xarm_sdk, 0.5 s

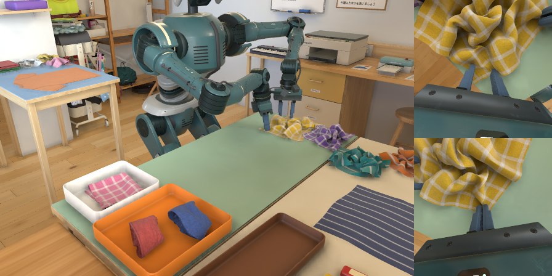R 326 103 15, 14 14 -98, 70 -71 0, 3. L 320 251 15, 8 -11 -99, -79 -61 0, 36. Base. Camera 1028 -982 565, -62 66 -42, 73 69 -1
right.set_servo_cartesian([326.1, 102.9, 15.2, -179.8, -11.6, 44.5])
right.set_gripper_position(20)
left.set_servo_cartesian([320.3, 250.8, 15.1, 179.8, -7.7, -52.6])
left.set_gripper_position(275)
base.move(0.0, 0.0, 0.0)

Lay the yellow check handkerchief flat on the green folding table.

right.set_servo_cartesian([326.2, 102.7, 12.3, -179.8, -11.5, 44.5])
right.set_gripper_position(30)
left.set_servo_cartesian([323.1, 248.5, 22.7, 179.6, -4.0, -52.5])
left.set_gripper_position(299)
base.move(0.1, -0.1, 0.0)
